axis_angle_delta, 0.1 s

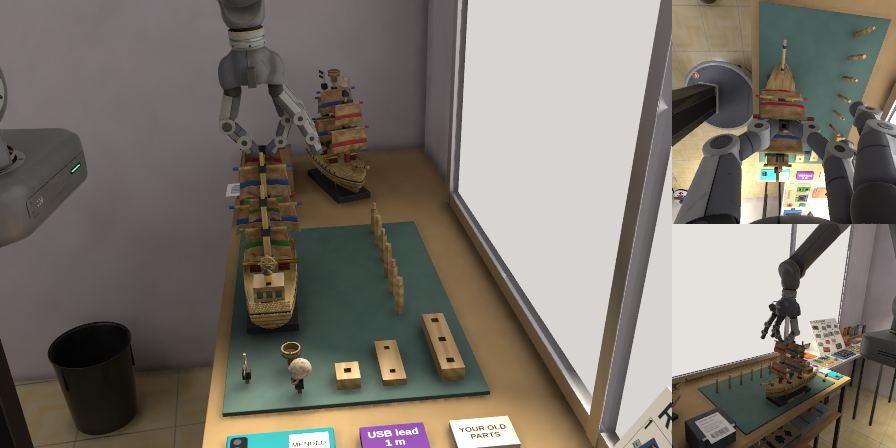R 423 284 290, 5 2 -100, 99 14 5, 8, tips 0 -18 175, 30 95 177, 0 14 178, -30 94 177. Base. Camera 598 -830 668, -4 90 -43, 100 3 -3

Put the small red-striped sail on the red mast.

position: 0.0 0.0 -0.3; gripper: 0.0; thumb: 0.0 0.8 -0.3; index: 0.0 0.0 0.0; middle: 0.0 -1.2 -0.5; ring: 0.0 -0.1 0.0
